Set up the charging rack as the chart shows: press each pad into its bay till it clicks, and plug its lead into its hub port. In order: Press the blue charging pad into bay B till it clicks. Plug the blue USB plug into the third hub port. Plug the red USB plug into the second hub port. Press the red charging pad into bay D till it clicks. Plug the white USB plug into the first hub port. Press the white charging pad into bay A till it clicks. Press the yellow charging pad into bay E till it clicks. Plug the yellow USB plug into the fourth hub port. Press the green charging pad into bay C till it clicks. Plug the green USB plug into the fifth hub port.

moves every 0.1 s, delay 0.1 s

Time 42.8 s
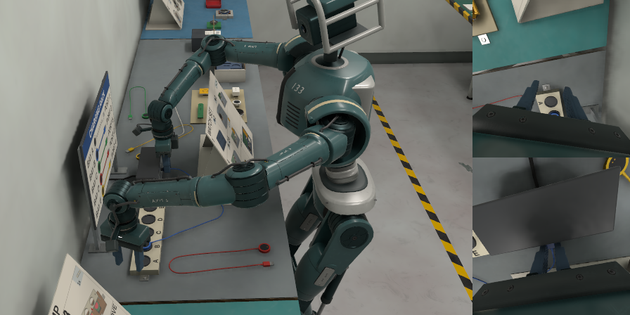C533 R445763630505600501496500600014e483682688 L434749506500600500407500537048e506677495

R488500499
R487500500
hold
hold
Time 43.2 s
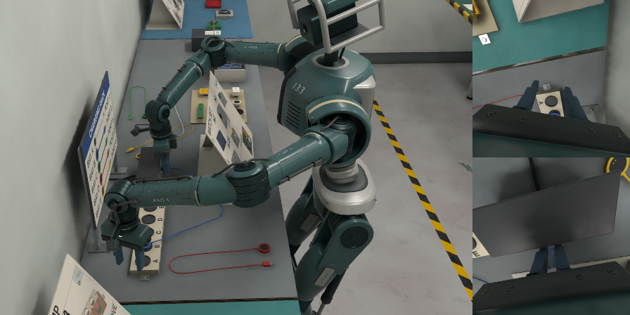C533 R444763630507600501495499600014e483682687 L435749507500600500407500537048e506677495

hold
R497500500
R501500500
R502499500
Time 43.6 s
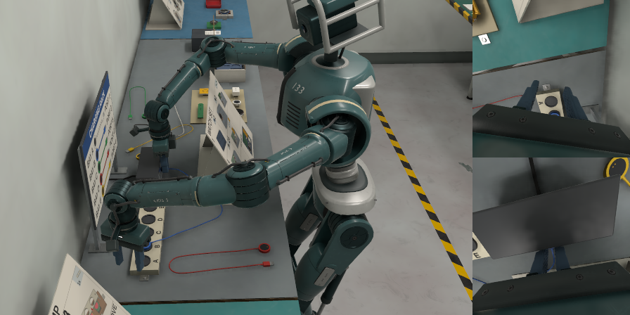C533 R444763630506600501495499600014e483682687 L434749506500600500407500537048e506677494

hold
hold
R502499500500500499510
hold
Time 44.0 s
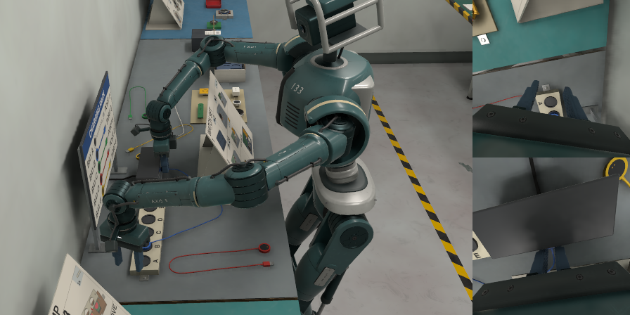C533 R444763630504600501495500600014e483682688 L434750506500600500407500537048e506677494

R501499500500500500500
R500500500
R501492500500500502500 L503499501500507500500
R503476500500500504500 L509497502500520501500
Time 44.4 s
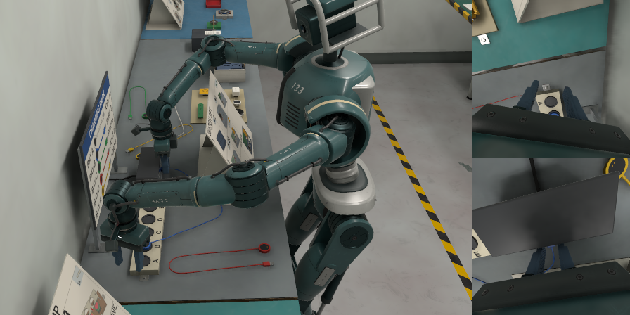C533 R444763630505600500495500600024e483682688 L434749506500600500407500537048e506677495

R506464497500497504504e503477508 L514494503500531501500
R508460490500493502500e502474502 L517493504499539500500
R507468476500484500500 L518493504499543500500
R506481458500470499500 L519494504500544500500
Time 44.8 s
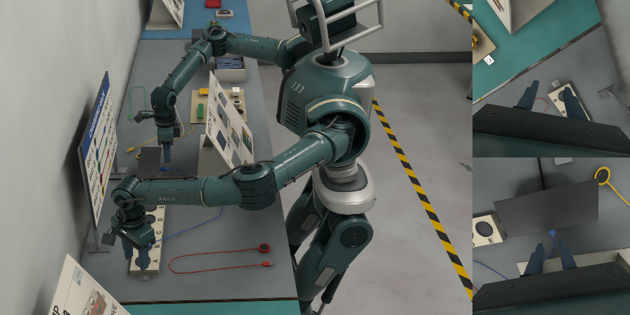C533 R447749628499600500491500600028e484673691 L440747508500600500431500573048e511675490

R504492447500462500500 L518494504500544500500e513496490
R504498442500458500500 L518495504500545500500e513494491
R504499443500457500500 L519495506500545499500
R505500446500457501500 L519496505500544499500
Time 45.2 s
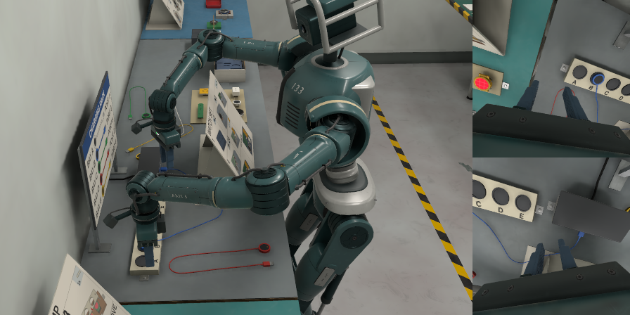C533 R449744607500600500441500581028e480673674 L448745510499600500493500600048e518674485

R508500453500456501500e500503457 L519496505500544500500
R511500460500455500500 L519497505500544500500
R513499467500456500500 L518497505500544500500
R514500472500456501500 L518498505500544500500e512497494
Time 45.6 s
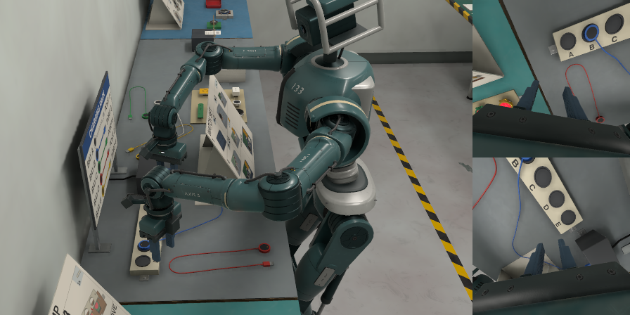C533 R452744586500600501404500526028e480675655 L456743512500600500557500582048e524674481

R515500475500456501500 L516499504500539500500
R515500476500456500500e505501482 L513499504500531500500
R513500479500461500500e504501482 L509500503499520499500
R511500484499469500500e503501486 L503500501499509500500e501500499
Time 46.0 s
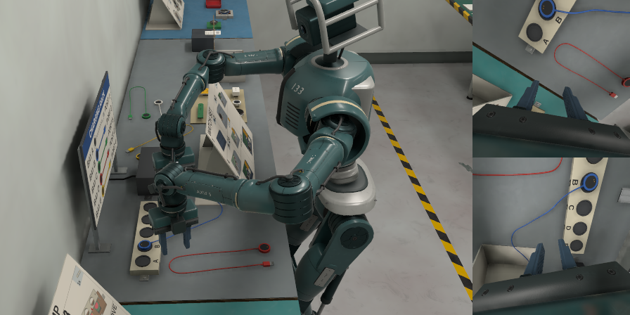C533 R459744574500600501408500460028e481677645 L463742514499600500593500537048e529674479

R508501490499480500500 L500500500500502500500
R503501496500491500500
L500499500
R500500500
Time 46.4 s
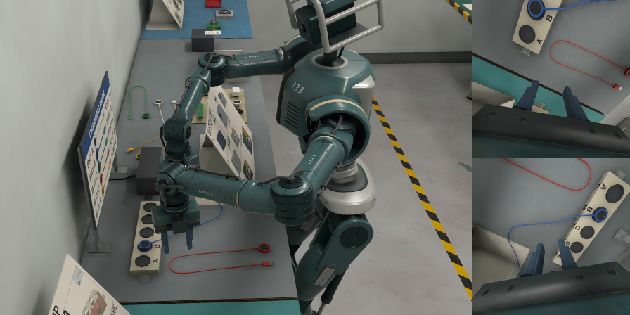C533 R462744569500600500426500433028e482677641 L464742514500600500596500529048e529674478

hold
hold
B499501500
B498505506
B495511516
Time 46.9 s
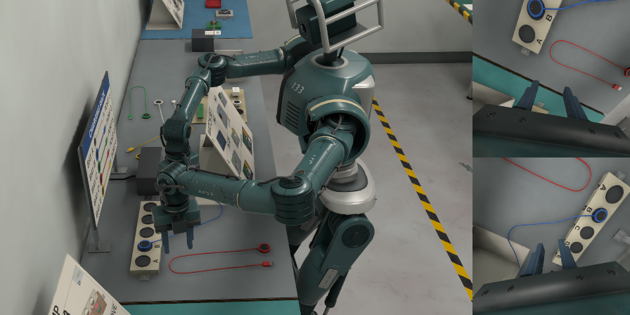C533 R462744569500600500426500433028e483677641 L465742514500600500596500530048e530674478

B491518526
B487524534
B485528541
B484530544
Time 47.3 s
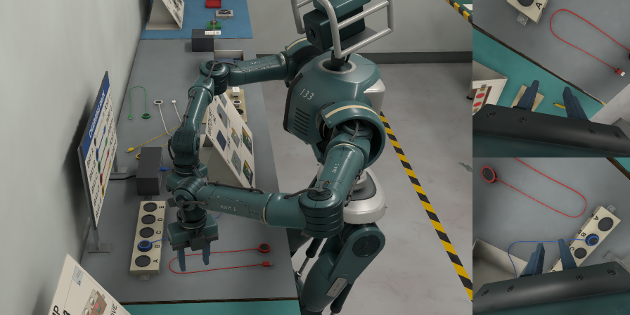C533 R471744551500600500432500426028e484677627 L478742496500600500593500538048e543674469

B484531544
B485528540
B488523533
B491518526
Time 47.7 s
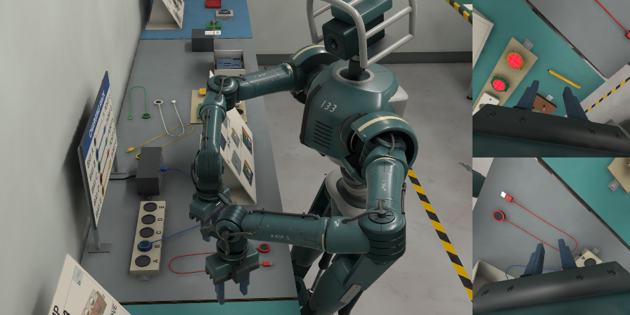C533 R487744526500600501442501418028e490677603 L501742472500600500587500550048e569674453

B495511516
hold
hold
hold
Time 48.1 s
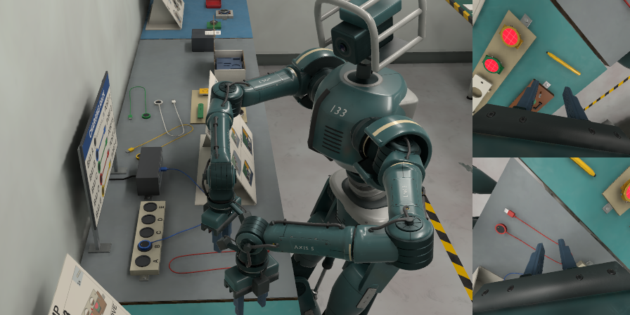C533 R492744518500600501446500416028e494677593 L509742466500600500585500553048e581674448

hold
hold
R516504506500487500500 L500500502500511500500
R533508513500472500500 L500500504500524500500
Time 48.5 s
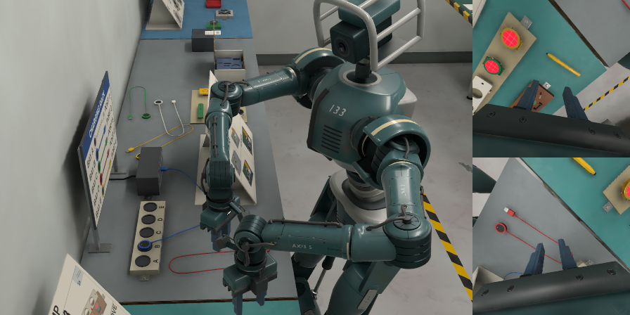C533 R493744519500600500448500415028e493677593 L508742466500600500586500551048e580674448

R545510517500464500500 L501500506500532500500
R549511518500460500500e497499506 L501500506500537500500
R543510516500464500500 L500500506500539500500
R532507512500473500500 L500500506500539500500e497497501
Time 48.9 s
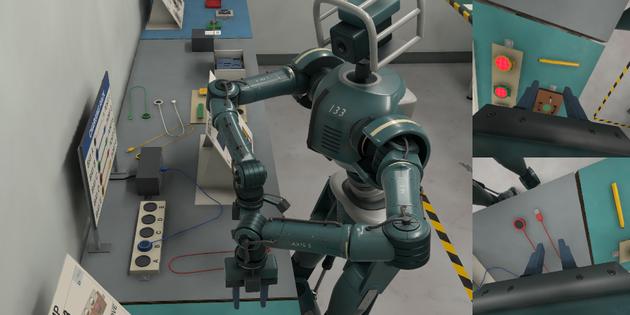C533 R513748526500600500501500400028e491678597 L508742469500600500600500502048e580675448

R518504506500486500500 L500500506500540500500
L500500506500540500500
L501501506500538500500
R500500500500500499500 L501501506500537500500
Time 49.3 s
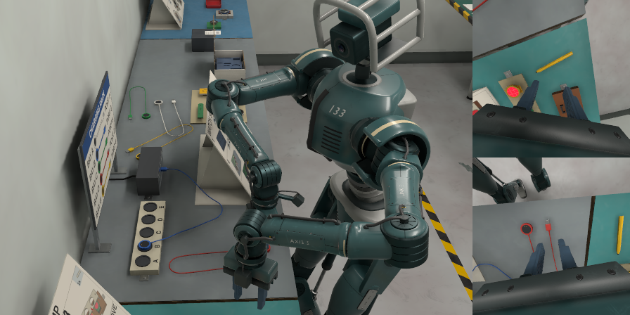C533 R519750529499600500519500402028e491678597 L508742471500600500583500445048e579675448

R500500500 L500500505500530501500
L500500504500522501500
L500500501500512500500e500496500
L500500500
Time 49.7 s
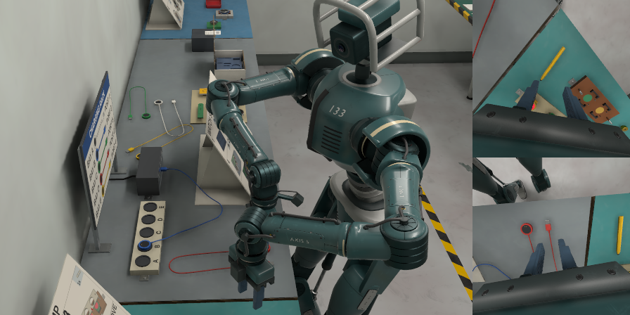C533 R519750529500600500519500402028e491678597 L509742474500600500554500416048e579675448

hold
L501500500500500500500
L500500500
R500503500
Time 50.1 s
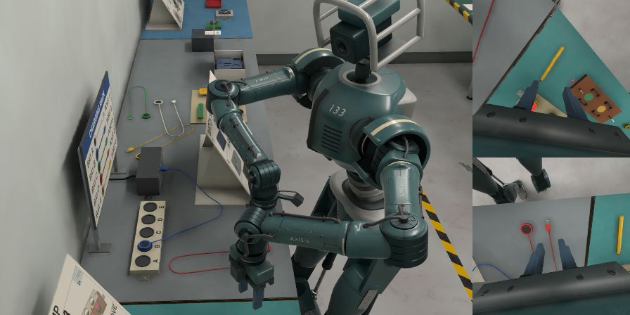C533 R519750529500600500519500402028e491678597 L509742473500600500553500415048e579674448

R502517503500503500500
R503532505500506500500
R503539504500506500500
R502538503500504501500
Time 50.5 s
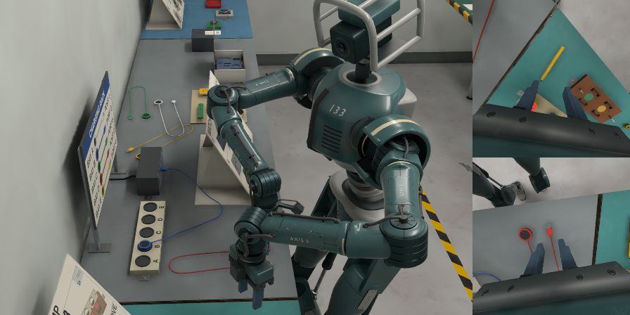C533 R520759530500600500514500401028e491682597 L509742473500600500553500415048e579674448

R501529501
R500519500500501500500
R499513500
R500509501
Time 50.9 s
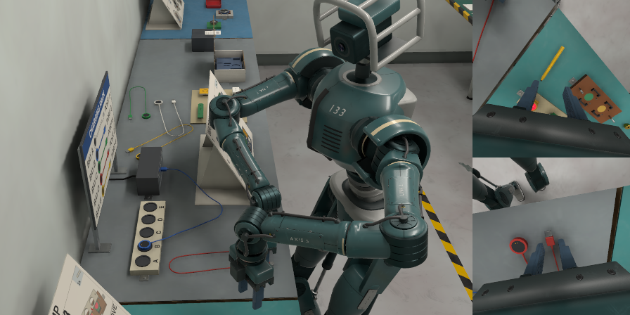C533 R520771530500600500511500401028e493690596 L509742473500600500553500415048e579674448

R500505500
hold
hold
R500501500
R500500500500500500472
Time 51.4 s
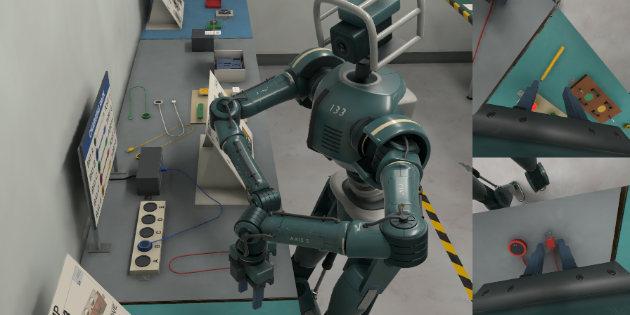C533 R520772531500600500511500401028e493691596 L509742474500600500553500415048e579674449

hold
hold
hold
hold
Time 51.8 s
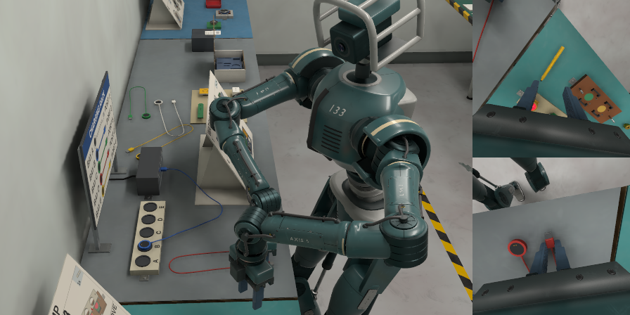C533 R520772530500600500511500401015e493691596 L509742473500600500553500415048e579674448

hold
R500497500e500494498
R500482500
R499466500500501500500
R492460504500510500500
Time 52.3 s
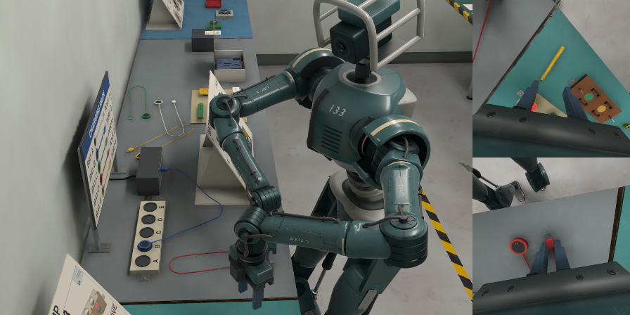C533 R520769530500600500511500401014e492688596 L509742473500600500553500415048e579674448

R484461509500521500500
R475469513500533499500
R468478516500542499500e489485525 Le500500500
R464483518500546500500e490486526
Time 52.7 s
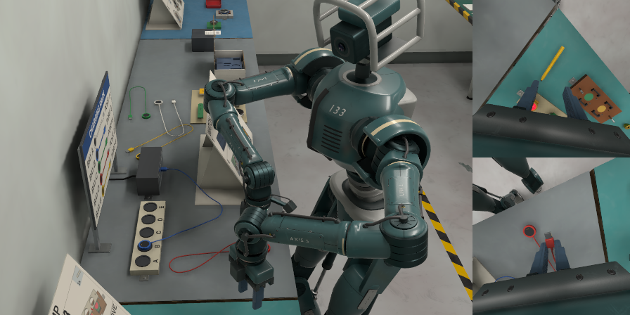C533 R513752534500600500480500402014e488680603 L509742473500600500553500415048e579674448

R464485518500546500500e492490524 L501500503500501500500
R465487517500546500500e493493525 L503502519500506500500
R465486517500546500500e495491522 L505504537500512500500
R465485518500546499500e496489521 L507505551500516500500
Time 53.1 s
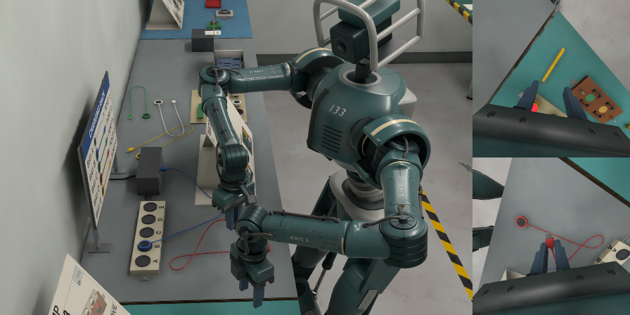C533 R498746542500600500421500438014e484675615 L509743477500600500550500413048e578674449

R465487518500546499500 L508506558500518500500
R464486518500546500500 L509506562500519500500
R465487518500546500500 L509507561500519500500
R464486518500547500500e499491516 L509506562500520500500e458499519
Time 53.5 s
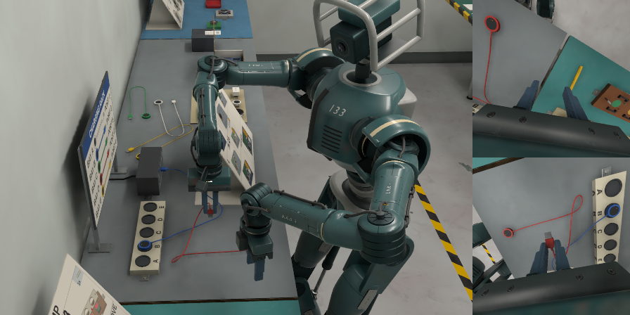C533 R482739550500600500400500504014e483671624 L513745502500600500525500403048e567675452

R465486517500545500500e500490513 L509506561500520500500e454499525
R466487517500544500500e500492511 L509506561501519500500e454502531
R467487517500543500500 L508506558501518499500
R472489514500537500500 L507505550500516500500
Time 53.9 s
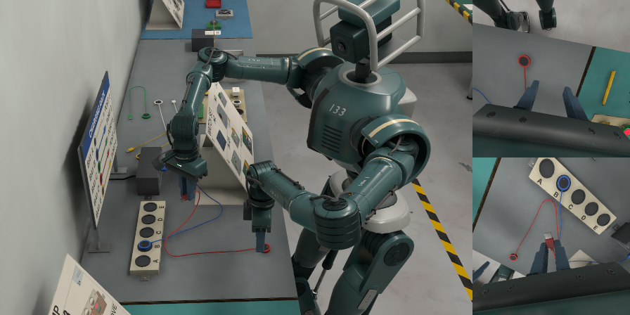C533 R466733557500600500427500568014e483668631 L517748529500600500495500400048e547675462

R480492510500527500500 L505504538500512500500
R489495505500515500500 L503502521501506500500
L501501506501502500500
hold
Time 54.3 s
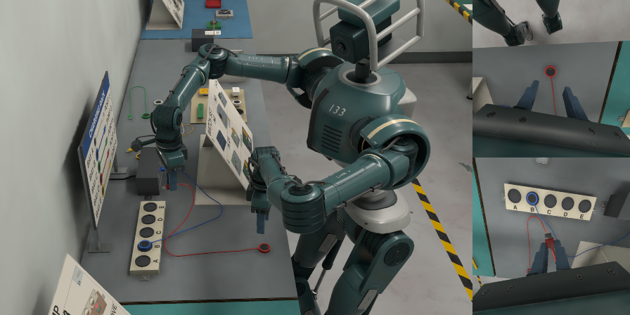C533 R457730562500600500462500592014e483667633 L519750546500600499477499403048e534677474

L500500499
R500500500500500500500
hold
hold
L502517500
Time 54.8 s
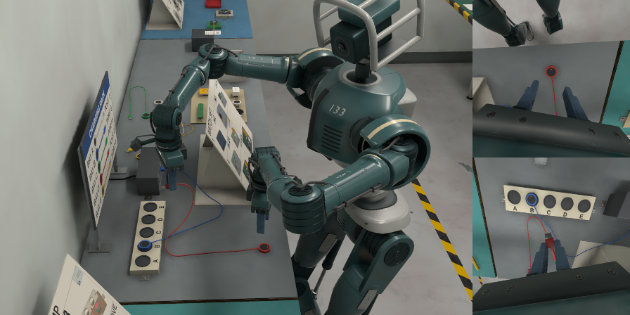C533 R457729562500600500462500593014e483667633 L519750546500600500476500403048e534677474

L504534500
L504540500
L503538500
L501529500
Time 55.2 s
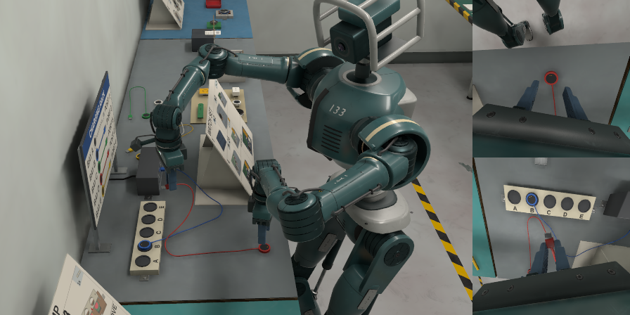C533 R457729562500600500462500593014e483667633 L521762546500600500476500403048e534684475

L500518500
L500512500
L501509500
L500506500
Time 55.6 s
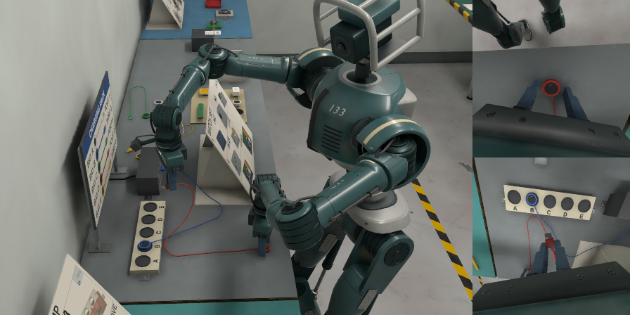C533 R457729562500600500462500593014e483667633 L521771546500600500476500403048e534690476

hold
hold
L500499500e499496500
L500496500500500500460
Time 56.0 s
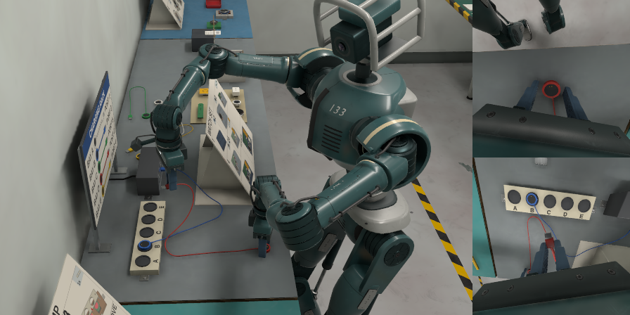C533 R457729562500600500462500593014e483667633 L521772546500600500476500403048e533690477

L499495500500500500460
L500498500500500500460
L500500500500500500463
L500500500
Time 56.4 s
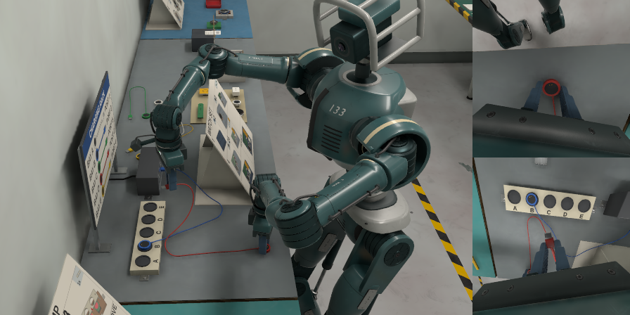C533 R457729562500600500462500593014e483667633 L521771546500600500476500403033e533689477

hold
R500498500500501500500 L500497500
R501489500500503500500 L500483500
R503480499500505500500 L500469499500498500500
